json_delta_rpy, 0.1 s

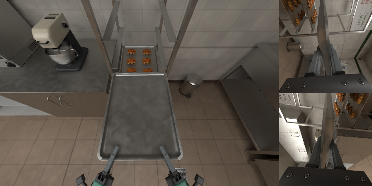R 263 -102 1088, 91 41 -3, -2 -2 -100, 20. L 262 102 1085, 92 -40 -2, 2 1 100, 20. Base. Head 0 60. Camera 266 0 1595, 50 0 -87, 0 -100 0

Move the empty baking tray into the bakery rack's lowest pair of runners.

{"right": {"position": {"x": 0.0, "y": -0.1, "z": -9.7}, "grip": 0.00}, "left": {"position": {"x": 0.1, "y": -0.1, "z": -8.7}, "grip": 0.00}}
